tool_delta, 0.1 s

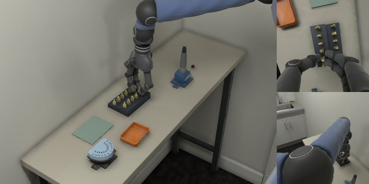R 1 1061 1378, -7 100 -5, -64 -1 77, 10, tips 0 -17 176, 15 15 177, -15 16 178. Base. Camera 1126, 0 62 79, 100 0 0

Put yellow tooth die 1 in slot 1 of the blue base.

R503500480500500498497t500502500i500500500m500498499 B500500500
